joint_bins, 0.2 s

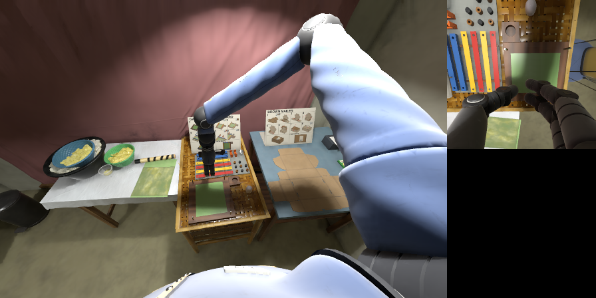R joints 105 16 -128 112 -53 2 6, 654 -18 236, 0 1 -100, -100 8 0, 12, tips 0 -17 176, 15 17 178, -15 17 178. Torso joints 873. Base. Camera 138 -17 936, 69 -11 -72, -15 -99 0

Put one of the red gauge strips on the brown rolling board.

111 136 135 123 120 117 106 20 128 128 128 128 128 128 128 128 128 128 128 128 128
